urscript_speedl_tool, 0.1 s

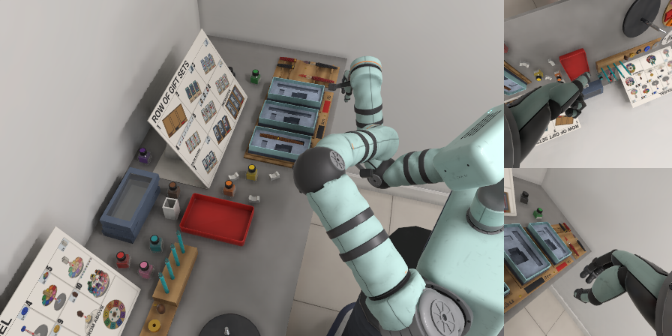R 274 928 984, -2 100 6, 8 -6 100, 20, tips 13 23 105, 20 55 106, 5 56 105. L 88 825 635, -94 -26 -23, 31 -93 -19, 0, tips 54 -80 66, 19 -41 58, 4 -41 60. Base. Camera 1142, 0 79 61, 100 0 0

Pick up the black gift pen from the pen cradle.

speedl(in_tool([-0.104, 0.016, -0.032, 0.16, -0.02, 0.00]), a=5) # right
rq_move(193) # right
set_thumb([0.000, 0.000, 0.000]) # right
set_index([0.000, 0.000, 0.000]) # right
set_middle([0.000, 0.000, 0.000]) # right
speedl(in_tool([0.000, 0.000, 0.000, 0.00, 0.00, 0.00]), a=5) # left
rq_move(255) # left
set_thumb([0.000, 0.000, 0.000]) # left
set_index([0.000, 0.000, 0.000]) # left
set_middle([0.000, 0.000, 0.000]) # left
set_base([0.000, 0.000, 0.00])
